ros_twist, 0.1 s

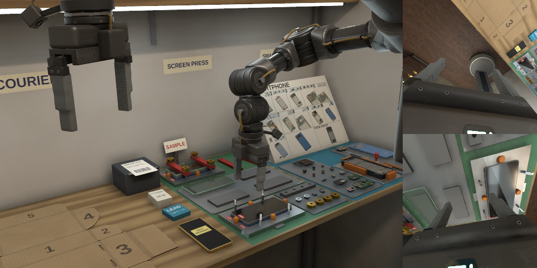R 498 -211 922, 3 3 -100, -87 50 -1, 87. L 516 366 1259, 0 0 -100, 0 -100 0, 110. Base. Camera 133 802 1391, 43 -85 -29, -90 -44 -3

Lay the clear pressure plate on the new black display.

right_twist: {linear: {x: 0.219, y: -0.110, z: 0.000}, angular: {x: -0.07, y: 0.07, z: 0.01}}
right_gripper: {position: 0.087}
left_twist: {linear: {x: 0.000, y: 0.000, z: 0.000}, angular: {x: 0.00, y: 0.00, z: 0.00}}
left_gripper: {position: 0.110}
cmd_vel: {linear: {x: 0.000, y: 0.000}, angular: {z: 0.00}}
